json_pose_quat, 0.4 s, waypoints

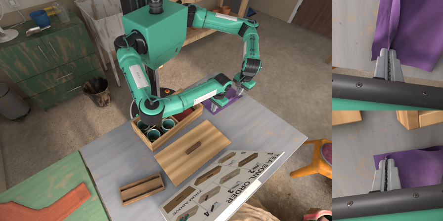R 550 -66 22, 0 0 -100, -99 16 0, 2. L 592 144 21, 0 1 -100, -98 18 1, 2. Base. Camera 772 -667 800, -43 42 -80, 73 69 -3
{"right": {"position": [0.550, -0.066, 0.022], "rotation": [0.001, -0.647, 0.763, 0.001], "gripper": 0.002}, "left": {"position": [0.592, 0.144, 0.021], "rotation": [0.000, -0.641, 0.768, 0.004], "gripper": 0.002}, "base": [0.000, 0.000, 0.000]}

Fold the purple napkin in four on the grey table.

{"right": {"position": [0.549, -0.066, 0.022], "gripper": 0.028}, "left": {"rotation": [0.001, -0.641, 0.768, 0.003], "gripper": 0.028}}
